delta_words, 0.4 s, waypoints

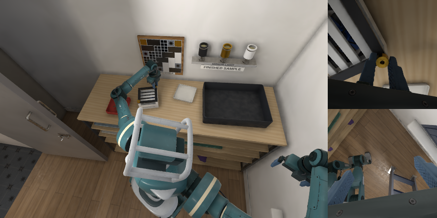R 484 772 143, 0 100 0, 75 0 -67, 110. L -136 951 844, 0 100 1, 60 0 80, 22. Base. Camera 1055, -6 84 55, 100 7 0

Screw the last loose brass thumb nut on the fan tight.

R right 0 L down 1 cw 57 close 21 B500500500
